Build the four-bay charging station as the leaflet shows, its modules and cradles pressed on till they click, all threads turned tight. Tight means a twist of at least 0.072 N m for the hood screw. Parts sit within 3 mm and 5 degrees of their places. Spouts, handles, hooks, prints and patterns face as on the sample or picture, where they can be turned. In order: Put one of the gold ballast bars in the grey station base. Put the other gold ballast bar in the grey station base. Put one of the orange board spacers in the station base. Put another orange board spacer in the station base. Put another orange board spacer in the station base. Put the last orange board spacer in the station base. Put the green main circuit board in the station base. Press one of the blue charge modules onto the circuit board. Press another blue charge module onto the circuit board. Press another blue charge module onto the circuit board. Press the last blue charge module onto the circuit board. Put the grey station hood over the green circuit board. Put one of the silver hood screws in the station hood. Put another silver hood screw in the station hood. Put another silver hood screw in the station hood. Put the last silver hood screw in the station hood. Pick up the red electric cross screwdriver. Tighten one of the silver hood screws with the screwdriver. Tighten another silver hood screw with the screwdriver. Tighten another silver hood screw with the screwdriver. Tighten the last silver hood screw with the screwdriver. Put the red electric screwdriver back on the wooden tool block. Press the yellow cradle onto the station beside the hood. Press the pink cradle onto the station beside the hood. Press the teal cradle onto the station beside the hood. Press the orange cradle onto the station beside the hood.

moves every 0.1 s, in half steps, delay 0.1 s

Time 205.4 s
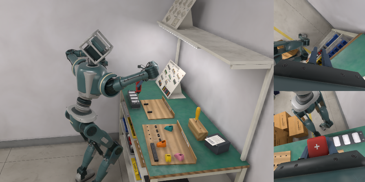C525 R507696693442581490482500598042e532638626 L422708782500600500578500562016e348662785

R500512502
R500512500
hold
R502512500
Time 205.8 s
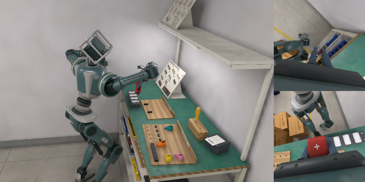C525 R507697693442581489482500598042e532639626 L422708781500600500578500562016e348662785

R502512500500500500500
R502510500
hold
hold
